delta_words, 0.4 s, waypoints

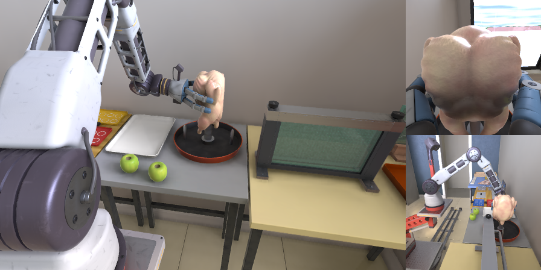R 39 321 742, 98 13 -15, -15 0 -99, 126, tips 18 -76 144, 18 74 145, -18 74 145, -18 -74 145. Base. Camera 520, 1 55 84, 100 -3 0

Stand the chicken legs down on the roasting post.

R down 15 tipaway 0 close 8t501529506i499442502m499445503r499564501
